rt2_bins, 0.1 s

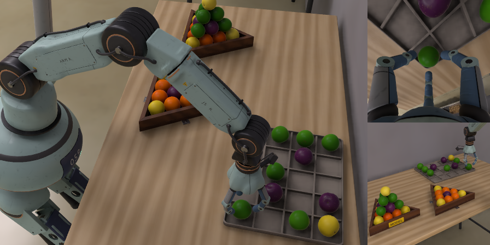R 582 -106 62, 0 0 -100, 35 -94 1, 57, tips 0 -37 147, 31 19 147, -31 18 147. Base. Camera 614 -895 1113, -17 69 -70, 97 24 0

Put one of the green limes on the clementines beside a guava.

0 128 128 124 128 128 128 153 128 128 128 128 128 128 128 128 128 128 128 128
